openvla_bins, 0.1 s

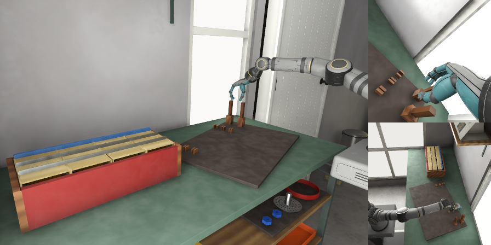R 274 -127 1270, -7 94 33, -81 -25 54, 30, tips 13 18 105, 20 60 106, 5 61 105. Base. Camera 428, 2 -95 -30

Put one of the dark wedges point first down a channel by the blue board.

128 128 128 128 128 128 95 128 128 128 128 128 128 128 128 128 128 119 128
